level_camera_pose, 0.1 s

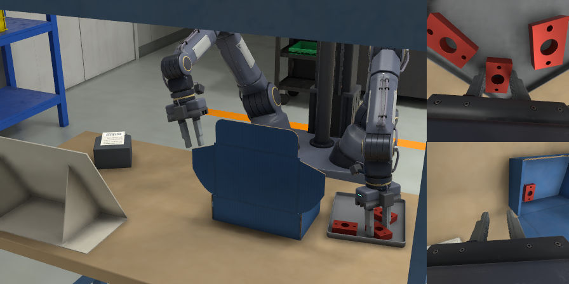R -64 679 1586, 21 94 -26, 87 -30 -39, 30. L 422 841 1369, 6 99 -13, 92 0 39, 40. Base. Camera 860, -1 39 92, 100 1 0
R484670647521594474587470461030 L605710592506599487592500539040 B500500500

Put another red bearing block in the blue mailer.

L605706592506599487593500538000
